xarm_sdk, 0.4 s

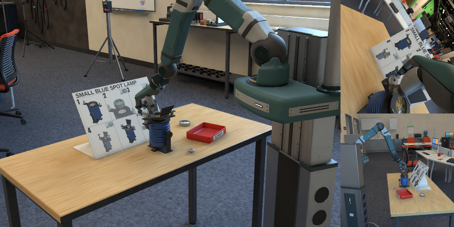R 354 -452 182, -10 -11 -99, 69 -72 1, 11, tips 15 28 124, 15 64 125, 7 44 66. Base. Camera 846 1191 745, -33 -89 -31, -94 35 -2
arm.set_servo_cartesian([354.0, -452.1, 181.7, 179.5, 8.8, 43.7])
arm.set_gripper_position(97)
arm.move_thumb(15.2, 28.3, 123.6)
arm.move_index(15.2, 64.5, 124.8)
arm.move_middle(6.7, 44.1, 66.4)
base.move(0.0, 0.0, 0.0)

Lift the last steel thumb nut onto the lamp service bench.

arm.set_servo_cartesian([355.4, -447.6, 181.7, 180.0, 35.0, 72.5])
arm.set_gripper_position(0)
arm.move_thumb(16.2, 40.5, 120.3)
arm.move_index(17.4, 48.7, 119.9)
arm.move_middle(6.8, 45.1, 63.0)
base.move(-0.1, 0.0, 0.0)
